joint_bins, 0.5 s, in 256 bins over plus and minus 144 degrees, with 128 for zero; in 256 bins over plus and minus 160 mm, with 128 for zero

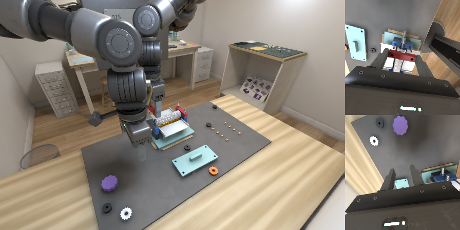R joints 103 18 -113 88 -72 13 70, 568 -165 142, 0 -1 -100, -100 0 0, 40. L joints 116 -11 -117 104 -52 18 -63, 412 -48 155, 0 0 -100, -100 -4 0, 71. Torso joints 770. Base. Camera 880 -238 497, -69 41 -59, 50 87 1

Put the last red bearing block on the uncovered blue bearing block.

128 128 128 128 128 128 128 93 127 126 127 125 128 130 127 142 128 128 128 128
